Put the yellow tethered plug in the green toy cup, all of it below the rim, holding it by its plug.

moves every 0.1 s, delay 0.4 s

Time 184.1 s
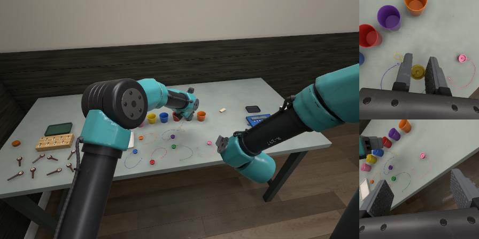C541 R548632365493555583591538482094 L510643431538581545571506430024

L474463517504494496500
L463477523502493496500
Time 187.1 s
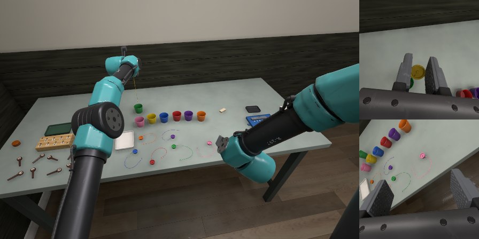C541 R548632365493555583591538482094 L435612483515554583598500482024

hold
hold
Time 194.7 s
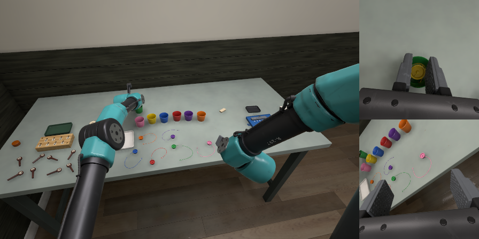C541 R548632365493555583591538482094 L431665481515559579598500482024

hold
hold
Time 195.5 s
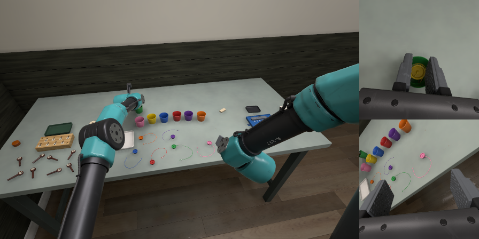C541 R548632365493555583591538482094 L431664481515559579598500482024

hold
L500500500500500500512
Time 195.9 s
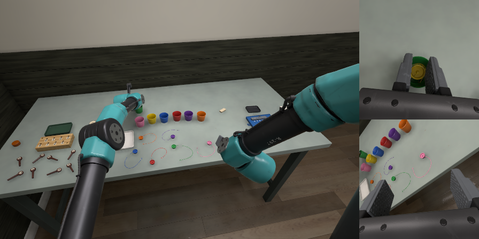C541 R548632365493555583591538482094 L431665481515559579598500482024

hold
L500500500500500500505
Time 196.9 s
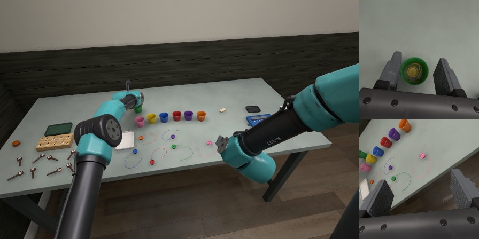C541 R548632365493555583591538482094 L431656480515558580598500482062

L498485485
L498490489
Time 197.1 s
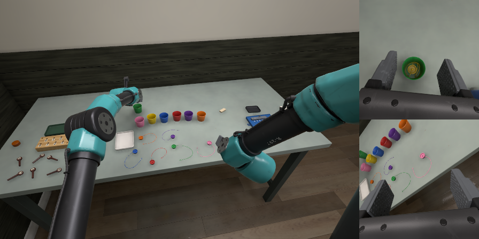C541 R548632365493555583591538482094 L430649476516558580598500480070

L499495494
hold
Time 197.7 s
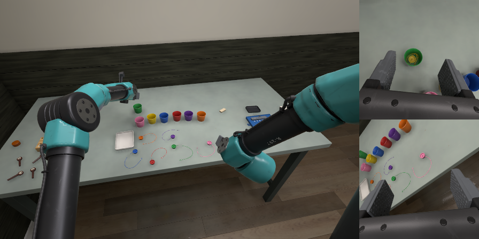C541 R548632365493555583591538482094 L429641468517558579598500479070

hold
hold
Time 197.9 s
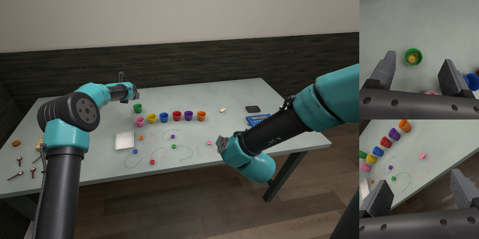C541 R548632365493555583591538482094 L429641468517558579598500479070

hold
hold
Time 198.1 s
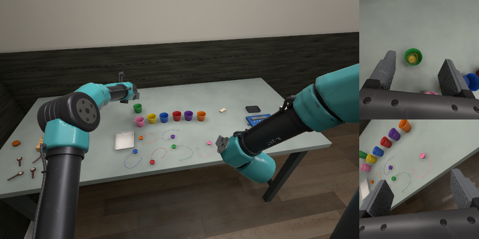C541 R548632365493555583591538482094 L429641468517558579598500479070

hold
hold
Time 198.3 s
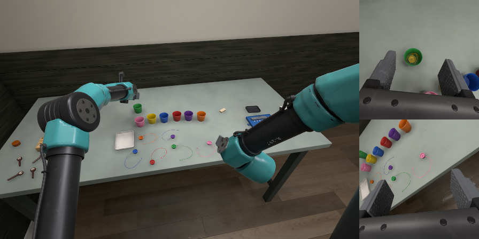C541 R548632365493555583591538482094 L429641468517558579598500479070

hold
hold
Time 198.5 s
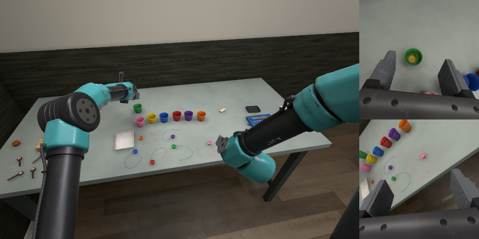C541 R548632365493555583591538482094 L429641468517558579598500479070

done
